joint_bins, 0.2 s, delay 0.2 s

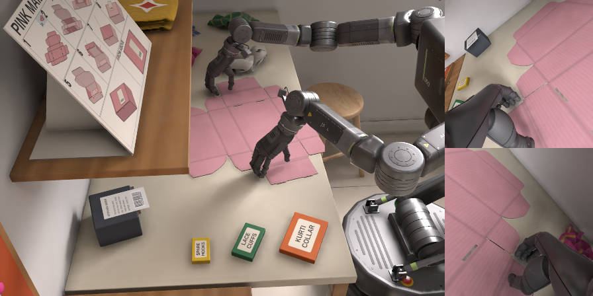R joints 80 26 -43 47 52 -77 -4, 707 -290 819, -17 -4 -98, 96 22 -17, 35, tips 15 22 124, 21 71 125, 4 72 125, -12 72 122, -28 74 109. L joints 91 29 -82 89 57 -85 73, 592 115 822, -17 -4 -98, -96 -22 18, 75, tips 15 -2 125, 21 -92 126, 4 -92 125, -12 -93 122, -28 -94 108. Torso joints 186. Base. Camera 784 1086 1750, -4 -75 -66, -100 7 -2

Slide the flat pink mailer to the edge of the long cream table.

120 135 129 148 127 123 138 92 128 128 128 128 128 128 128 128 128 128 128 128 128 128 128 127 131 128 136 126 127 131 199 128 128 128 128 128 128 128 128 128 128 128 128 128 128 128 128 128 128 128
